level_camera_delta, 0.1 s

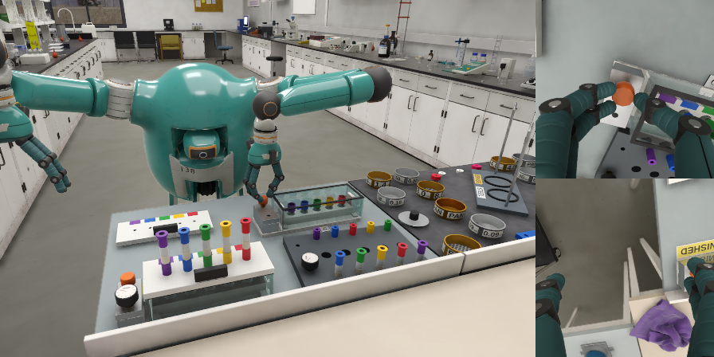R -455 290 603, 0 100 -1, 99 0 15, 126, tips 0 -75 146, 12 74 147, -12 74 147. L -8 436 859, -3 100 -1, 86 3 52, 18, tips 0 18 145, 12 -17 146, -12 -17 147. Camera 527, 0 41 91, 100 -1 0

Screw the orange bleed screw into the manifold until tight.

R500500500 L499496500500473500507t500504500i500496500m500496500
